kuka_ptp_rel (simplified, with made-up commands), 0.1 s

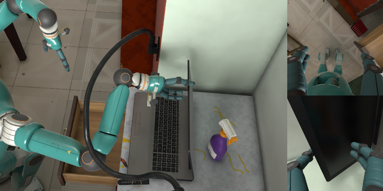R joints 93 95 -20 98 -148 84 68, 672 -558 978, 72 -63 -27, -10 30 -95, 87, tips 0 -57 145, 12 47 147, -12 47 146. L joints 144 37 -57 95 -71 112 7, 438 -38 858, 0 0 -100, 0 -100 0, 126, tips 0 75 145, 12 -74 147, -12 -74 147. Torso joints 166. Camera 44 -980 2032, 39 39 -83, 75 -66 4

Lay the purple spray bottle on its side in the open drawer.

R: PTP_REL {A1 -0.85, A2 0.27, A3 -0.07, A4 2.51, A5 -1.39, A6 1.98, A7 2.46}
R: GRIP(39.7)
R: SET_thumb({thumb_x 0.0, thumb_y 7.0, thumb_z -1.6})
R: SET_index({index_x 0.0, index_y -5.9, index_z -0.5})
R: SET_middle({middle_x 0.0, middle_y -5.7, middle_z -0.5})
L: PTP_REL {A1 -0.01, A2 -0.04, A3 -0.03, A4 -0.08, A5 -0.03, A6 0.00, A7 -0.05}
